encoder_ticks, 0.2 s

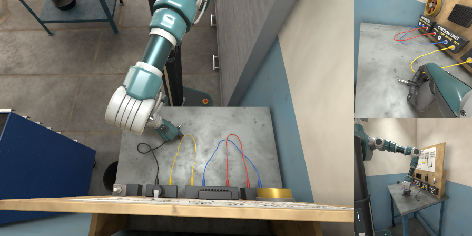R joints -13 80 -93 101 -76 -61 -172, 85 -378 817, 16 31 -94, 90 -44 0, 2, tips 17 34 106, 19 58 107, 6 44 64, -9 40 57, -21 40 52. Torso joints 867. Base. Camera 232 -627 1705, -18 32 -93, 93 36 -5
1898,2956,991,3193,1188,1357,89,2,17,34,106,19,58,107,6,44,64,-9,40,57,-21,40,52,867,0,0,2048

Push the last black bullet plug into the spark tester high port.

1894,2982,990,3226,1194,1356,85,0,20,50,96,21,42,98,6,45,63,-10,41,56,-21,40,52,867,0,0,2048
